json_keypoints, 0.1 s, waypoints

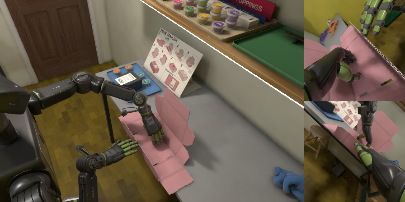R 367 -20 824, 29 8 -95, 92 25 30, 29, tips 55 104 74, 27 143 97, -1 153 102, -18 145 97, -40 123 85. L 563 12 818, 13 -2 -99, 6 100 -1, 44, tips 16 -18 124, 21 -76 125, 4 -77 125, -13 -77 122, -28 -79 109. Base. Camera 188 -631 1775, 37 63 -68, 87 -50 0
{"right": {"points": [331.5, -29.9, 938.8, 343.8, -26.1, 816.9, 389.3, -13.9, 831.9], "thumb": [55.3, 103.6, 74.4], "index": [26.7, 143.4, 97.2], "middle": [-1.0, 152.8, 102.1], "ring": [-17.9, 144.7, 97.3], "little": [-39.9, 123.2, 85.2]}, "left": {"points": [547.9, 14.4, 937.0, 565.2, 43.8, 817.7, 561.6, -19.7, 818.5], "thumb": [15.9, -17.6, 124.1], "index": [21.1, -75.8, 125.2], "middle": [4.0, -76.5, 125.3], "ring": [-12.5, -76.9, 121.9], "little": [-27.5, -78.8, 109.1]}, "base": [0.0, 0.0, 0.000]}

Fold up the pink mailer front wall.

{"right": {"points": [340.5, -25.1, 965.8, 339.0, -23.7, 843.2, 387.1, -12.7, 853.0], "middle": [3.3, 153.6, 101.6], "ring": [-17.8, 144.8, 97.2], "little": [-39.9, 123.3, 85.3]}, "left": {"points": [545.1, 14.1, 923.4, 562.6, 48.5, 804.5, 557.6, -21.6, 804.2], "thumb": [13.9, -14.6, 125.1], "index": [22.4, -83.3, 127.0], "middle": [4.1, -77.3, 125.3], "ring": [-12.5, -76.7, 121.9]}, "base": [0.0, -0.1, 0.000]}
